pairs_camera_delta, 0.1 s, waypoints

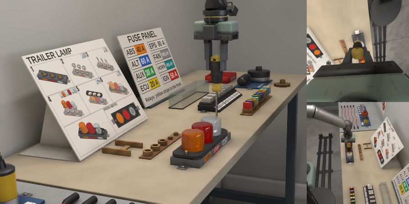R 171 -98 1341, 4 97 23, 83 10 -55, 31. Camera 425, -4 -97 -23

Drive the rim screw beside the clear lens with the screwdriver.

position x=-1 y=+2 z=+0 rotation rx=+0.9 ry=+25.3 rz=+6.0 grip=-8
